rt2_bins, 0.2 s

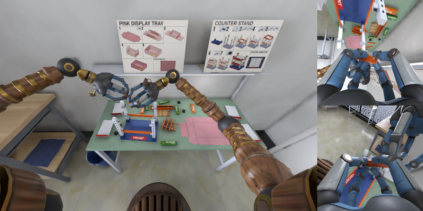R 574 159 321, -31 84 -44, 92 14 -37, 26, tips 0 -24 177, 22 -3 177, -2 22 177, -19 1 176. L 634 211 347, 23 -68 -69, 59 66 -46, 29, tips 0 25 179, 24 0 179, 0 -24 179, -24 0 179. Base. Head 0 46. Camera 118 2 767, 69 0 -72, 0 -100 0

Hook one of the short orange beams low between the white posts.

0 128 128 128 128 128 128 241 128 128 128 128 128 128 128 128 128 128 128 128 128 128 128 128 128 128 229 128 125 128 126 128 128 128 131 128 132 128 128 128 128 128 128 128
